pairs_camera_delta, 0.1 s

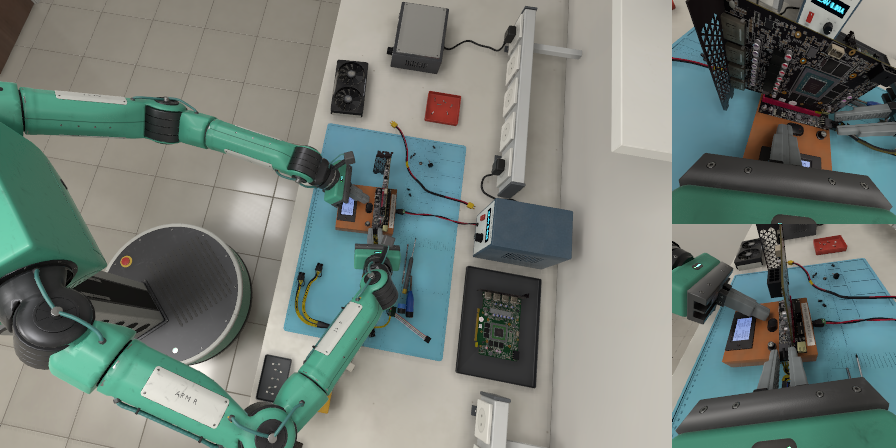R 104 25 1095, 3 -59 81, 100 4 -1, 14. L 77 -70 1129, 74 37 57, -11 89 -44, 0. Camera 1116, 0 -27 -96

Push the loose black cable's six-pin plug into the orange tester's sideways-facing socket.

R: position x=+1 y=+3 z=+0 rotation rx=+0.0 ry=-0.2 rz=+0.1 grip=-14 | L: position x=-1 y=+4 z=+14 rotation rx=+0.0 ry=-1.6 rz=+0.3 grip=+1
